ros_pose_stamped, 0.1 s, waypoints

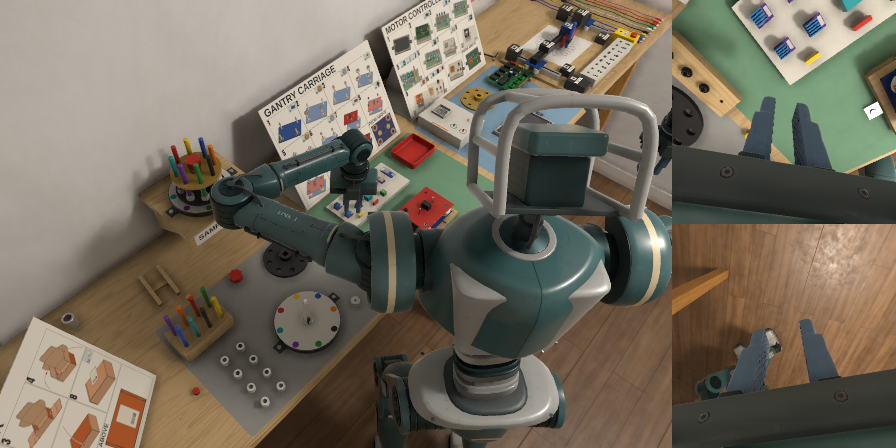R 458 -520 974, 0 1 -100, -30 -95 -1, 30. L 374 254 947, 1 1 -100, -8 -100 -1, 18. Base. Camera -473 318 1946, 62 -2 -78, -3 -100 0
right_pose: {position: {x: 0.4576, y: -0.5205, z: 0.9743}, orientation: {x: -0.988, y: 0.153, z: 0.001, w: 0.005}}
right_gripper: {position: 0.0304}
left_pose: {position: {x: 0.3743, y: 0.2541, z: 0.9466}, orientation: {x: -0.999, y: 0.039, z: -0.006, w: 0.004}}
left_gripper: {position: 0.0180}
base: {forward: 0.0000, left: 0.0000, turn_left: 0.000}

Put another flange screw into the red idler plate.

right_pose: {position: {x: 0.4577, y: -0.5196, z: 0.9746}, orientation: {x: -0.988, y: 0.155, z: 0.000, w: 0.005}}
left_pose: {position: {x: 0.3593, y: 0.3287, z: 0.9390}, orientation: {x: -0.975, y: -0.221, z: -0.005, w: 0.004}}
base: {forward: 0.0001, left: 0.0001, turn_left: 0.000}
